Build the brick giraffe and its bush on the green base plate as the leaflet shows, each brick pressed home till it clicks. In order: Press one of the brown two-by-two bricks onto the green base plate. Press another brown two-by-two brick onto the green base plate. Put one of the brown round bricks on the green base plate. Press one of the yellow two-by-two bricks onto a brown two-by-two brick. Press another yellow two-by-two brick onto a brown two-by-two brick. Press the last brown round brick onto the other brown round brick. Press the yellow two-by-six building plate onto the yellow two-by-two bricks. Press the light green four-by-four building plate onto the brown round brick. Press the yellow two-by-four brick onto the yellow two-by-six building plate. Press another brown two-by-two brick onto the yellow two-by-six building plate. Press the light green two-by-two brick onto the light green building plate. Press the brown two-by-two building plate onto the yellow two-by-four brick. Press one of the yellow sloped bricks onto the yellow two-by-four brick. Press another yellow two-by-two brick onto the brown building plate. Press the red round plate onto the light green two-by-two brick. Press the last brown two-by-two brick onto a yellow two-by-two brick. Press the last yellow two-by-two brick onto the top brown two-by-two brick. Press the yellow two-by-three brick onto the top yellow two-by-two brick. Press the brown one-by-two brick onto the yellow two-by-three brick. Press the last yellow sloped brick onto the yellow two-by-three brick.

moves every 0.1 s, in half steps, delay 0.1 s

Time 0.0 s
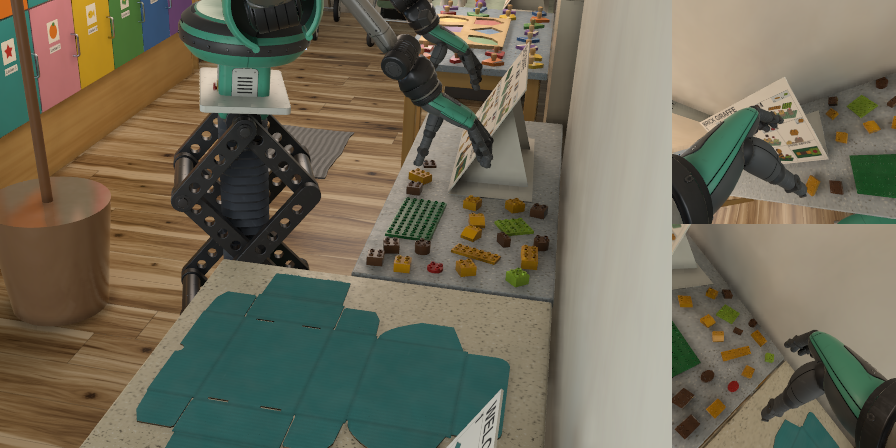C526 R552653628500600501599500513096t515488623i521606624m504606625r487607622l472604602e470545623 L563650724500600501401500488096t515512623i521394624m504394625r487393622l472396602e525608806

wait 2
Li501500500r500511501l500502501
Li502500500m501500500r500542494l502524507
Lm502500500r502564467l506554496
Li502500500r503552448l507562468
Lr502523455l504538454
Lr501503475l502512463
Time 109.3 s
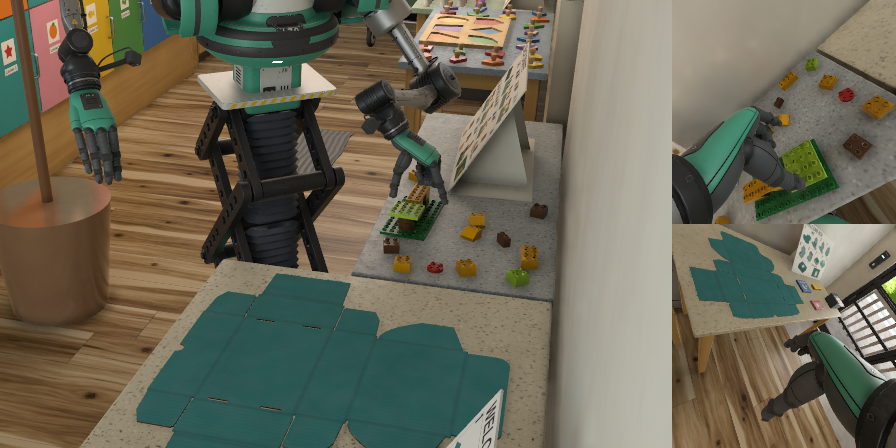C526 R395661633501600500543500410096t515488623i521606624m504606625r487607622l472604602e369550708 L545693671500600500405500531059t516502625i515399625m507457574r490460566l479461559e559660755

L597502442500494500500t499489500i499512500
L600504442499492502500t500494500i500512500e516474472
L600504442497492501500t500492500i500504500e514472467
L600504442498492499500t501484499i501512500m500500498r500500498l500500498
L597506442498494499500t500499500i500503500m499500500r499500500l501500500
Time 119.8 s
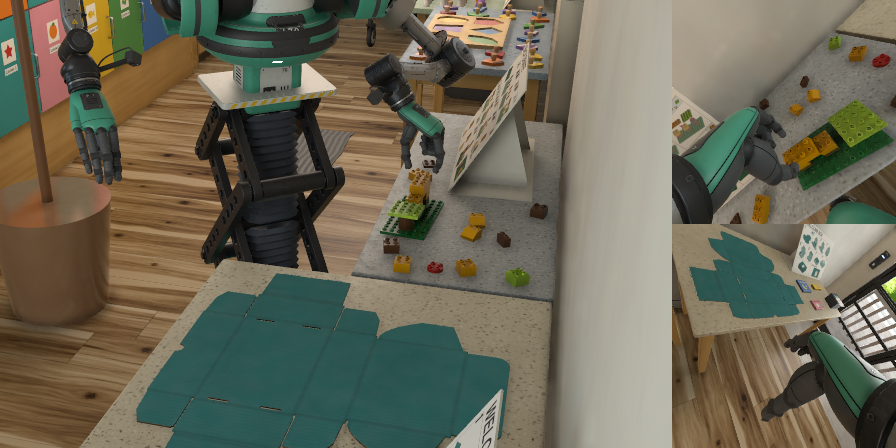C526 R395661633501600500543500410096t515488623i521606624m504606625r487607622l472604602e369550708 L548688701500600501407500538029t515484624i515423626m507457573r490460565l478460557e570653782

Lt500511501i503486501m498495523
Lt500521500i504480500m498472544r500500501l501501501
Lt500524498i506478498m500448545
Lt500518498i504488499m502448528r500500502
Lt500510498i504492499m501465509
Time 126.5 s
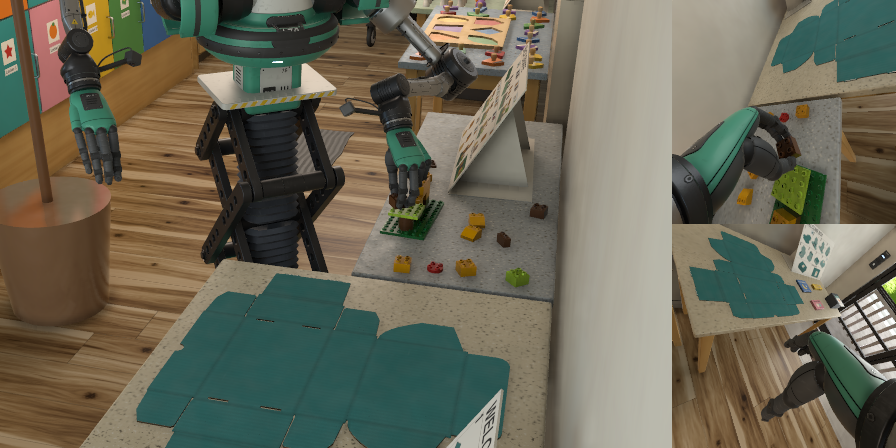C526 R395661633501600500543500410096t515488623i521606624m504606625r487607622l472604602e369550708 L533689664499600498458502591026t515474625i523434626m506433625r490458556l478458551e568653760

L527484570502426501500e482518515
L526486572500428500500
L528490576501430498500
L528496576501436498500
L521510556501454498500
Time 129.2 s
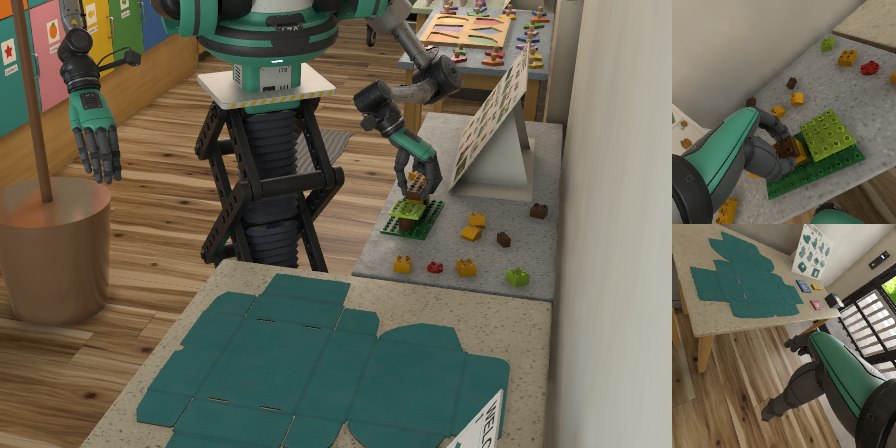C526 R395661634501600500543500410096t515488623i521606624m504606625r487607622l472604602e369550708 L543698690501600497405502530025t514474624i523434626m506433625r490457556l478458551e562661772

L500510500
hold
hold
L500504500t502483496i499509498m500507498
L500500500t500501500i500501500m500501500
L500500500i500499500m500499500
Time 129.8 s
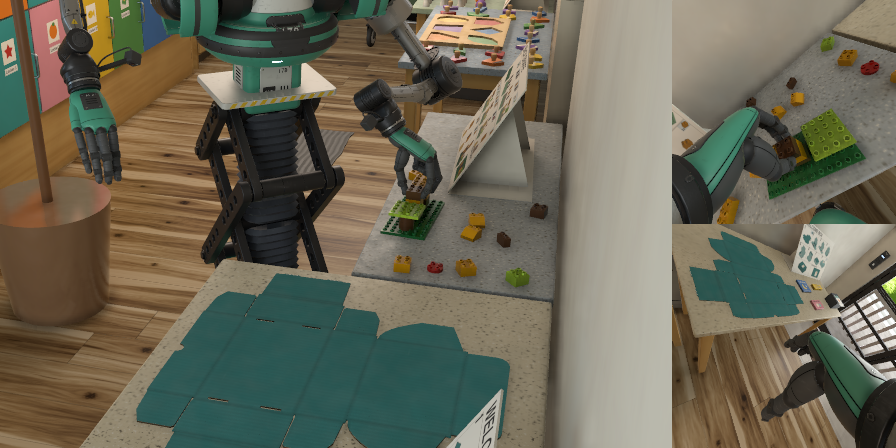C526 R395661633501600500543500410096t515488623i521606624m504606625r487607622l472604602e369550708 L543698690501600497405502530026t514475624i523434626m506433625r490457556l478458551e562661772

L499496502t500501500i500498500m500499500
L497478501t500501500i500498500m500498500
L502458497t500502500i500498500m500497500
L515442474500508500500t500507499i500492499m500491499r500500503l500501503
L531442449500516500500t501508500i500491500m500492500r500501504e523478460
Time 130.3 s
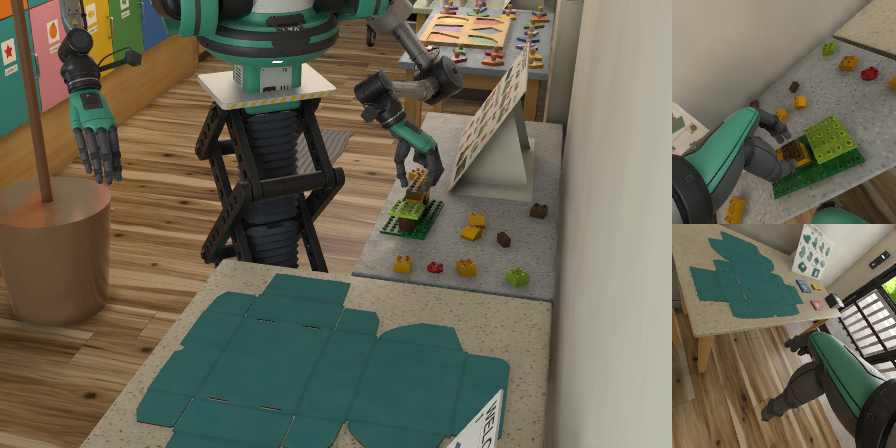C526 R395661633501600500543500410096t515488623i521606624m504606625r487607622l472604602e369550708 L544692689501600498405502531033t514478625i523431626m506430625r490458556l478458551e562661771

L548464424500522500500t501505500i500493500r500503504l501502506
L558492409502528501500r500502505l500501504
L561506404500532500500r500500504l500500503
L561512404500534500500r500500504l500500502
L561516404498538499500e512476463
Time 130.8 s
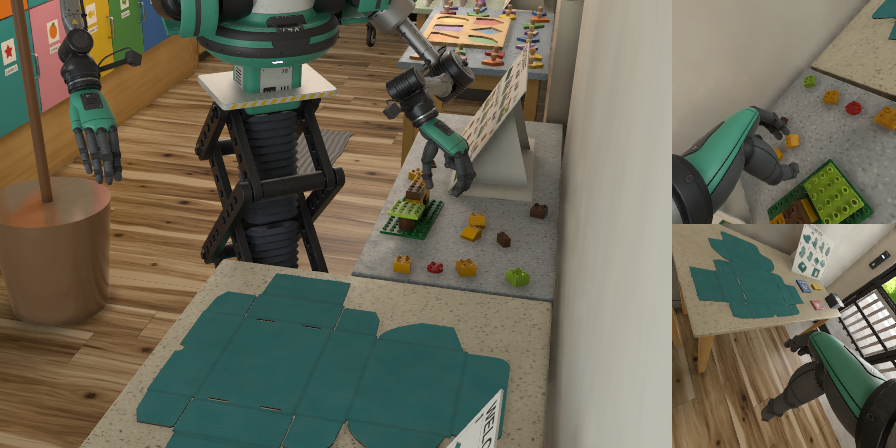C526 R395661633501600500543500410096t515488623i521606624m504606625r487607622l472604602e369550708 L557687667500600499415501552047t515484624i523423626m506423625r490460563l478460557e567655760

L561516401497538501500r500500502e511474460
L562516402497538501500l501500501
L561518404498538499500r500500501
L561518404498536499500
L559520405498532499500l500501501
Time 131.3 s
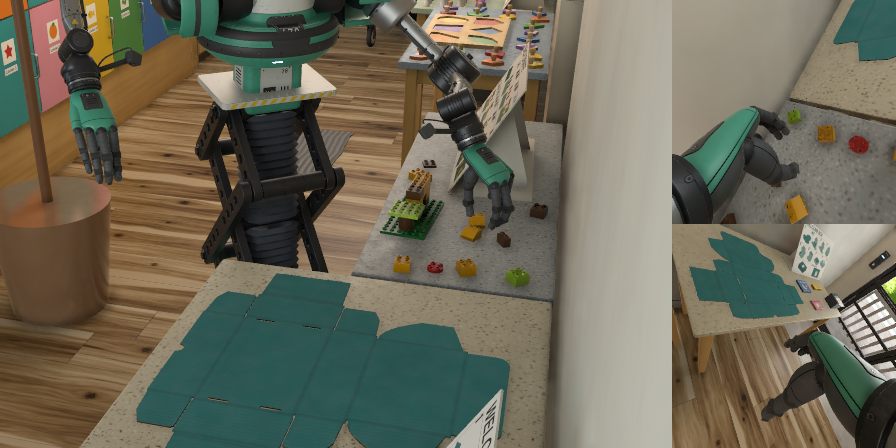C526 R395661633501600500543500410096t515488623i521606624m504606625r487607622l472604602e369550708 L573692641500600501438499578047t515484624i523423626m506423625r490460566l479460559e568649747

L555522411496528500500
L549528422496522500500
L534532448497514498500
L518534473498508496500
L508524491
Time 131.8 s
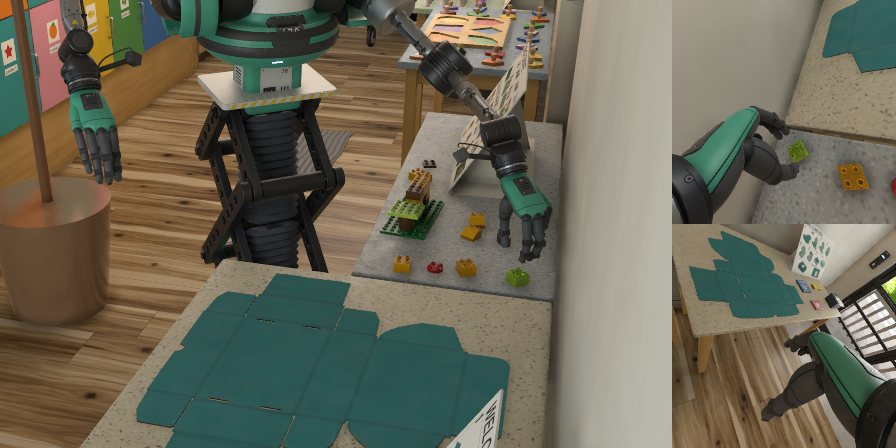C526 R395661633501600500543500410096t515488623i521606624m504606625r487607622l472604602e369550708 L585699622499600501455499589047t515484624i523422626m506422625r490460566l479461560e560640728

L501510498498500499500
hold
hold
L505522498
L510542499
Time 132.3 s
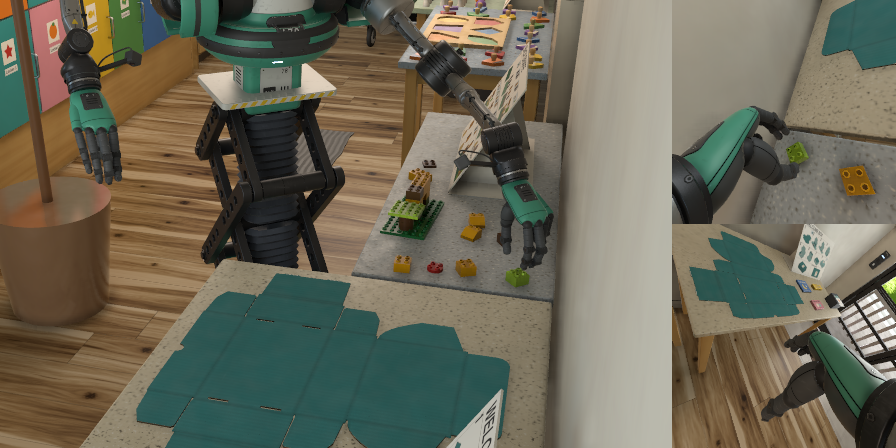C526 R395661633501600500543500410096t515488623i521606624m504606625r487607622l472604602e369550708 L586701621500600500456500590047t515484624i523422626m506422625r490460566l479461560e559640726

L507544499
L503534499
L501522498
L500514500
hold
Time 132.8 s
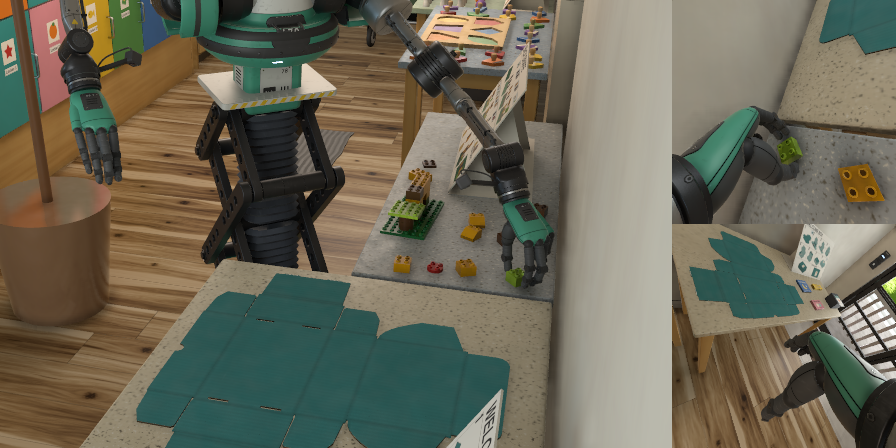C526 R395661633501600500543500410096t515488623i521606624m504606625r487607622l472604602e369550708 L587710621500600500456500590047t515484624i523422626m506422625r490460566l479461560e554639722

hold
hold
L500500500
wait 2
Lt500497500i500504500m500503500
Lt500495500i500506500m500505500
Lt500495500i500506500m500505500
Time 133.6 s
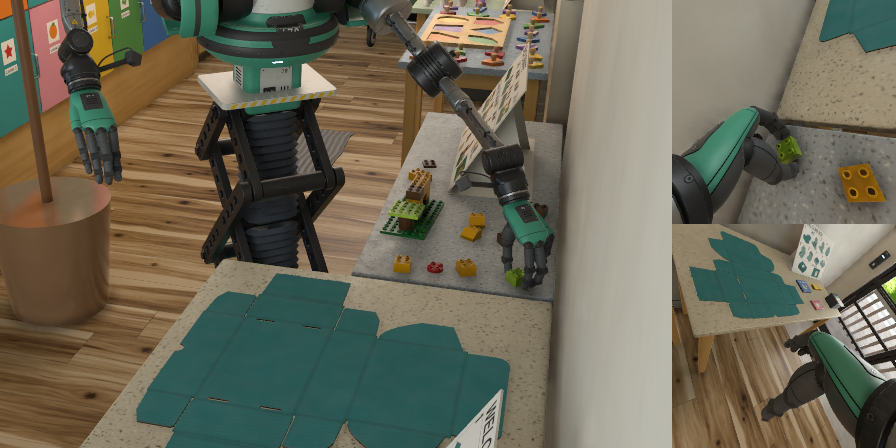C526 R395661633501600500543500410096t515488623i521606624m504606625r487607622l472604602e369550708 L587711621500600500456500590044t515483624i523424626m506424625r490460566l479461560e553639721

Lt500495500i500507500m500505500
Lt500496500i500507500m500505500
Lt500496500i500507500m500505500
Lt500496500i500507499m500505500
Lt500501500i500502499m500505500
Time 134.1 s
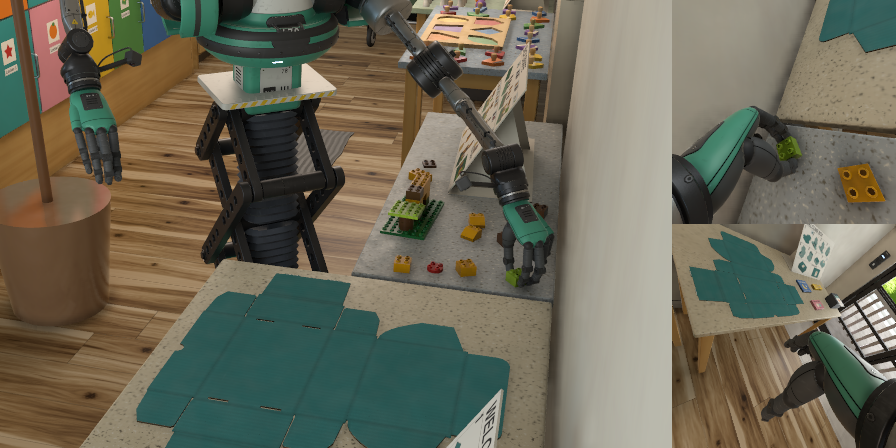C526 R395661633501600500543500410096t515488623i521606624m504606625r487607622l472604602e369550708 L587711621500600500456500590030t515477625i523434626m506432625r490460566l479461560e553639721

Lm500505500
Lt501491498i500505499m500502499
Lt502477494i499511497m500506497r500500498l500499498
Lt503467489i498516495m499511494r500500497l501500497
Lt503467489i497517494m499513494l501499497
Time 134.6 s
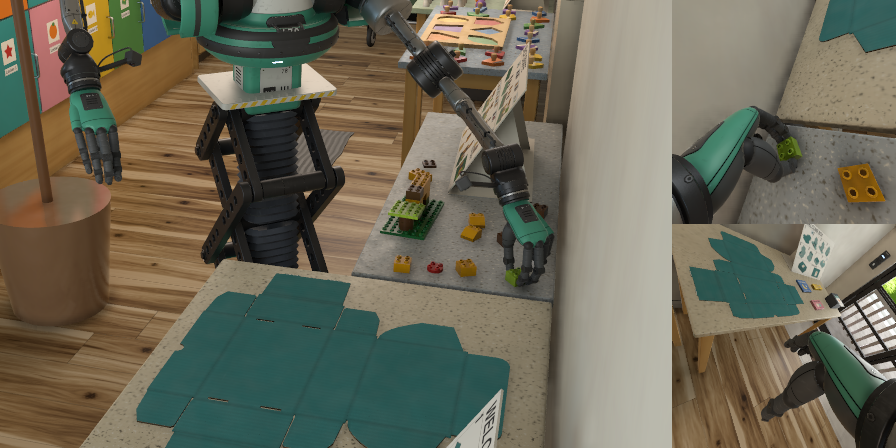C526 R395661633501600500543500410096t515488623i521606624m504606625r487607622l472604602e369550708 L587711621500600500456500590027t515476624i524435626m507434625r490460565l478461559e553639721

Li497518494m499514494r500500497l501499497
Lr500500497
Ll500500498
Lr500500497l500500498
L500496500
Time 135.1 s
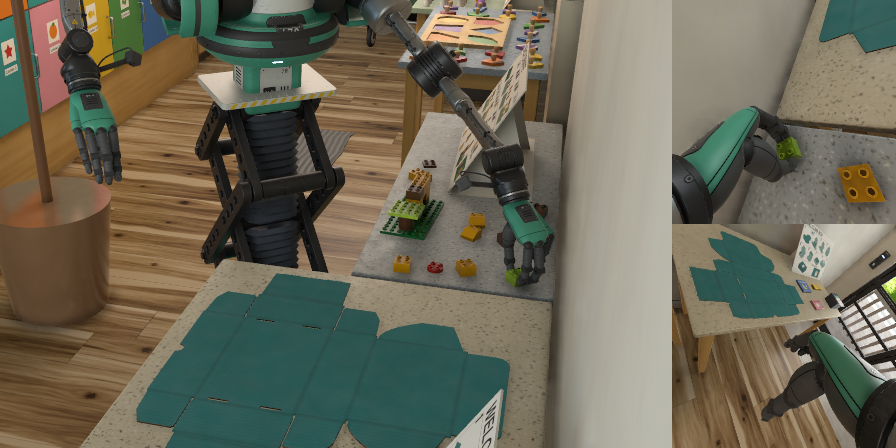C526 R395661633501600500543500410096t515488623i521606624m504606625r487607622l472604602e369550708 L587711621500600500456500590026t514476624i523436626m506435625r490460561l479460555e553639721

L499474502t504468489r500499497l500499498
L496454507500498500500
L479454525502490501500
L461468545502482501500r500499498l500499498e540530564
L447480562500474500500e533534572
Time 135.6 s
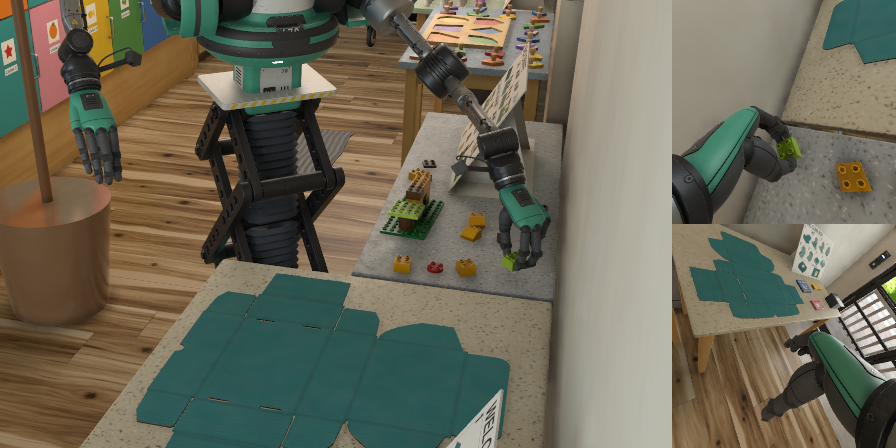C526 R395661633501600500543500410096t515488623i521606624m504606625r487607622l472604602e369550708 L584703624500600500452500587026t514476624i523436626m506435625r490459558l478459552e558642727

L435492574502466501500e519538568
L432500576502464501500m499513495r499498499
L434508573502466501500
L445506561502474501500
L458506545503482502500
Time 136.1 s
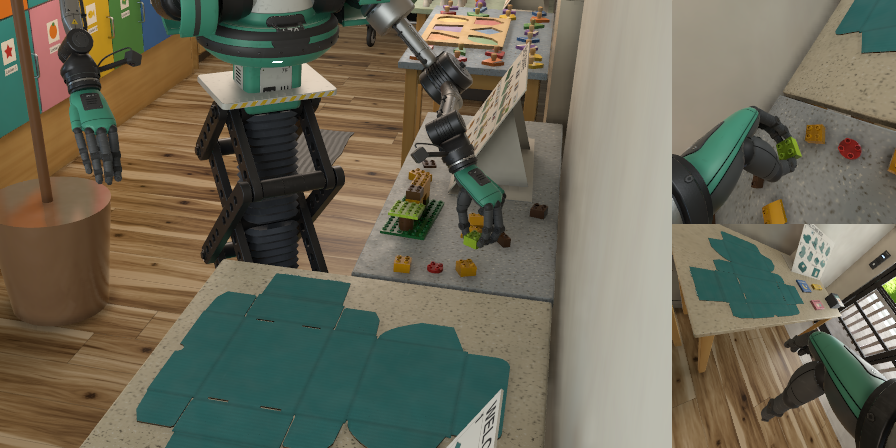C526 R395661633501600500543500410096t515488623i521606624m504606625r487607622l472604602e369550708 L567701643501600499428501570026t514476624i523436626m506435625r490457556l478458551e563652745

L472504530503490502500
L488504514502496501500
L498502503
hold
hold
R500494500 L498494499
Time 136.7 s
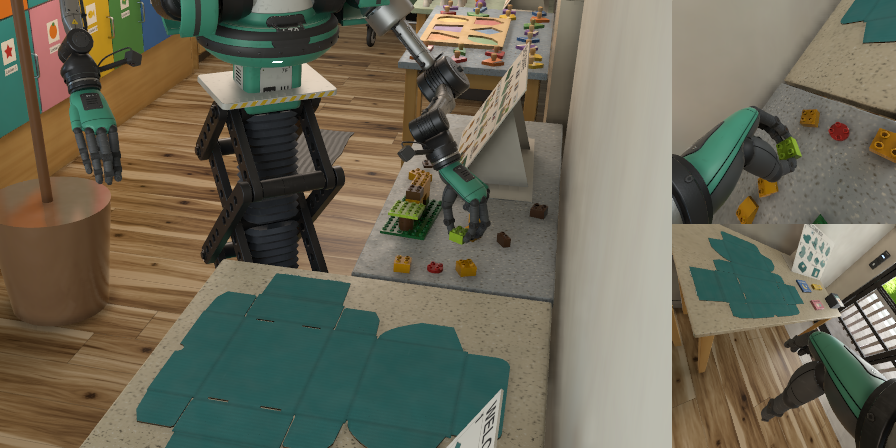C526 R395661633501600500543500410096t515488623i521606624m504606625r487607622l472604602e369550708 L563702648500600500424500565026t514476624i523436626m505435625r490457556l478458551e562655749

R500480500e502482501 L498480499e477500503
R499464502e500464500 L501462498e458496506
R499452502498500499500e503450499 L502450501e449486505
R499452502e506448497 L501452503e451482505
R500456500e505452496 L501458503e452480503
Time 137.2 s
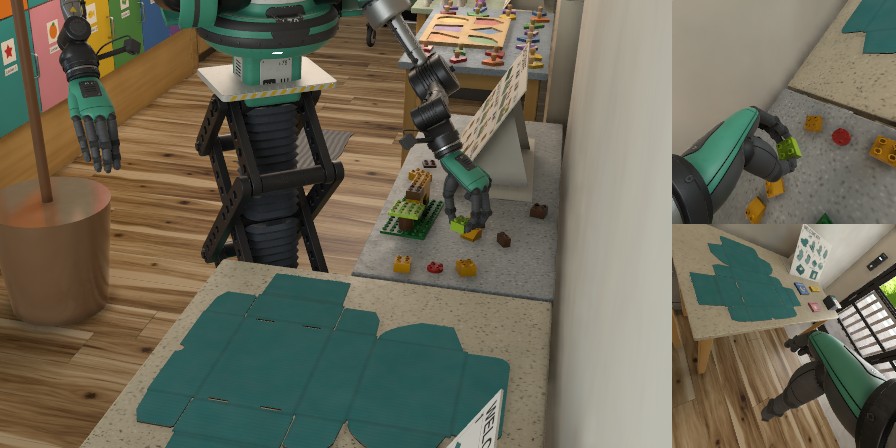C526 R395654633501600500543499410096t515488623i521606624m504606625r487607622l472604602e370543709 L563695648500600500424500565026t514476624i523436626m505435625r490457556l478458551e555654749

R501468498e495462493 L500470500e452480503
R501486498502500501500e493480492 Le455492502
Re497494494
L499504502
hold
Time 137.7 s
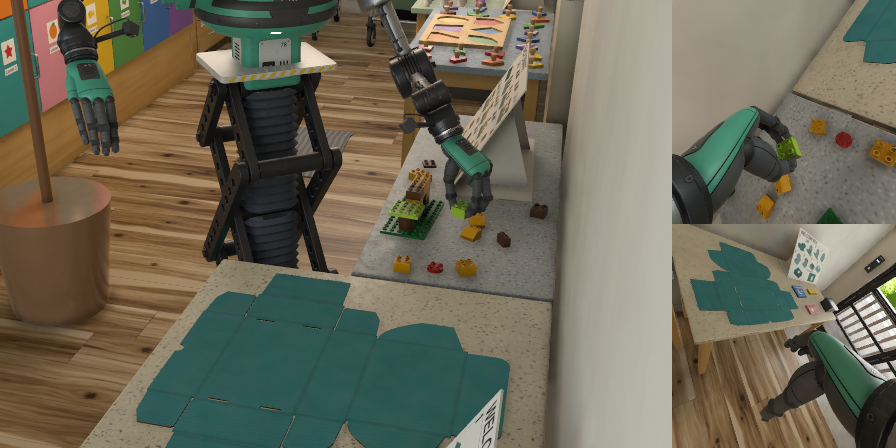C526 R395647633501600500543500410096t515488623i521606624m504606625r487607622l472604602e370536707 L563688648500600500424499565026t514476624i523436626m505435625r490457556l478458551e545650749

hold
L486494517498496499500
L469492535497490501500
L452494553497480501500
L440494565497472501500
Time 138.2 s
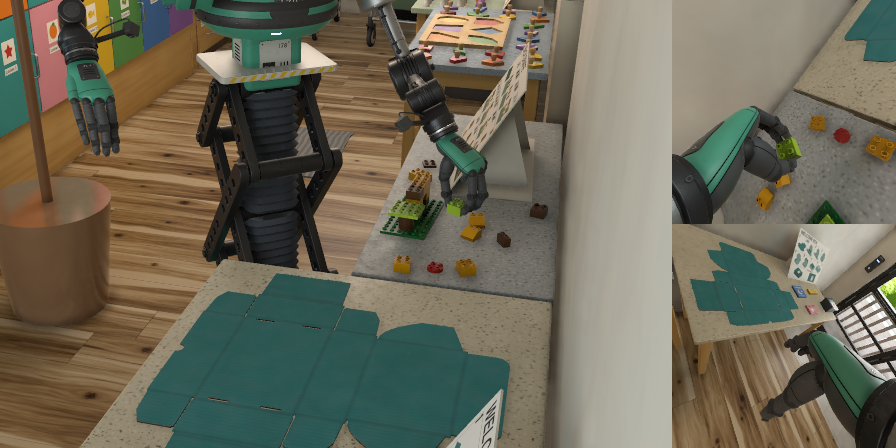C526 R395647633501600500543500410096t515488623i521606624m504606625r487607622l472604602e370536707 L560688652500600499422500562026t514476624i523436626m505435625r490457556l478458551e544652753

L434494573496466502500i498519493
L434496573496464502500
L439502567497468501500
L447508557500476500500
L465520538500484500500
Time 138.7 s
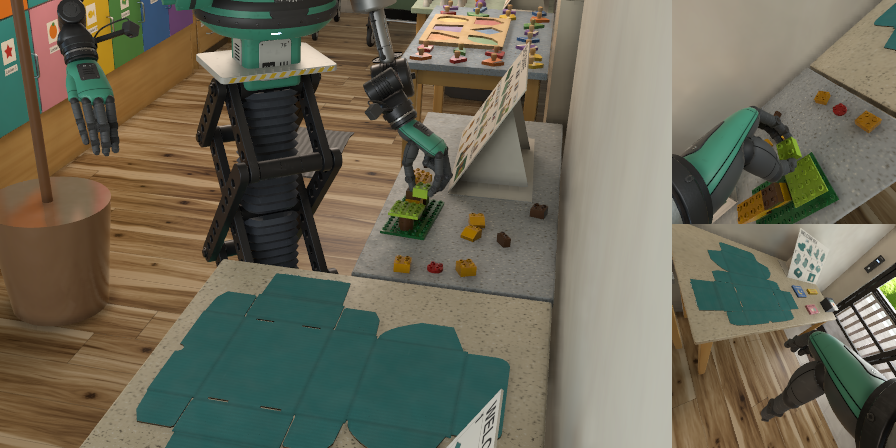C526 R395647633501600500543500410096t515488623i521606624m504606625r487607622l472604602e370536707 L544687670500600495407502538026t514476624i525436626m506435625r490457556l478458551e533659764

L483526518500490500500
L493518508
L499506502
hold
L500500500
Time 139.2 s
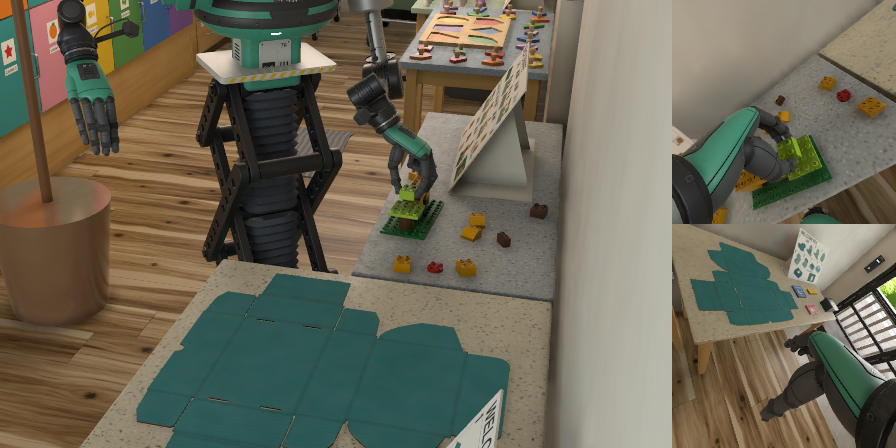C526 R395647633501600500543500410096t515488623i521606624m504606625r487607622l472604602e370536707 L539691675500600494405502530026t514476624i525436626m506435625r490457556l478458551e529661768

L500502500
L498512499504500500500
L497522498506498501500t505468489i496519493m500512495
L498522499
L500518500
L500514500e511498501
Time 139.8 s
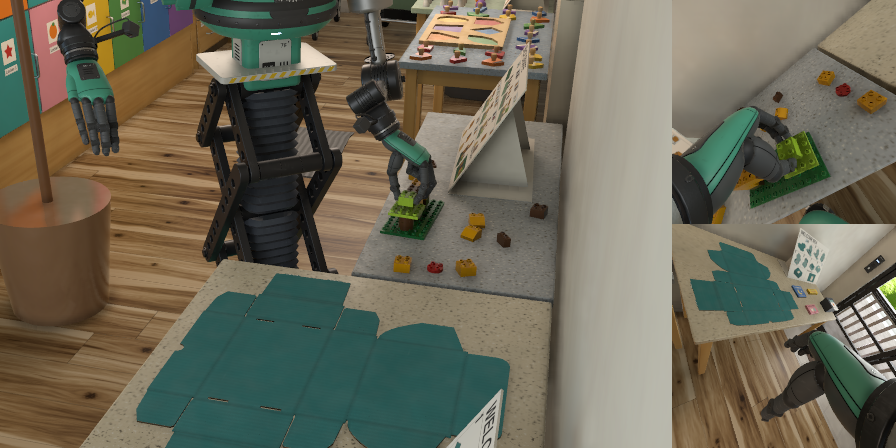C526 R395647633501600500543500410096t515488623i521606624m504606625r487607622l472604602e370536707 L538695675500600497404501529026t515476624i523436626m506435625r490457556l478458551e528661767

L500514500e518496501
L502514501e519496499
L502520501e513498501
L502524501e508498502
L501526503t504468488i498517494m499513494
